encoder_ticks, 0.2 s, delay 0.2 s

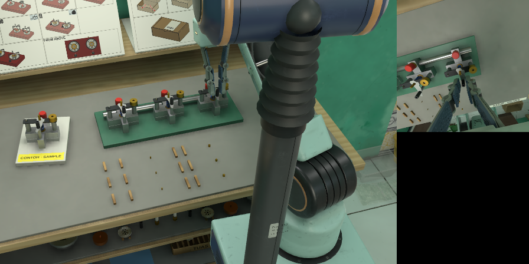R joints -20 44 -26 79 17 76 -12, 545 29 108, -24 -2 -97, 7 -100 0, 16. Torso joints 301. Camera -565 379 979, 72 -20 -66, -24 -97 2
1826,2545,1751,2943,2238,2912,1909,16,301

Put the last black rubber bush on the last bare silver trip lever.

1824,2529,1748,2937,2232,2933,1912,16,301
